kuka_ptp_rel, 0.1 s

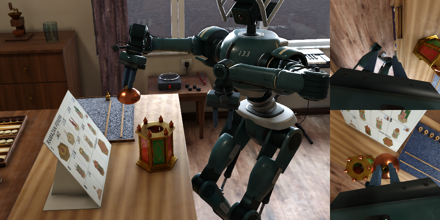R joints 92 37 -66 96 -101 102 -134, 526 -161 289, 33 5 -94, 17 -99 1, 20. L joints 112 55 -101 129 -75 88 -71, 338 191 197, 0 0 -100, 60 -80 0, 40. Torso joints 344. Base. Camera 1232 1194 880, -49 -76 -42, -83 56 -3

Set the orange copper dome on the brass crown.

R: PTP_REL {A1 0.02, A2 -3.36, A3 -0.39, A4 -0.65, A5 0.01, A6 -0.76, A7 -0.34}
R: GRIP(0.0)
L: PTP_REL {A1 -0.08, A2 0.01, A3 -0.06, A4 0.01, A5 -0.10, A6 -0.06, A7 -0.01}
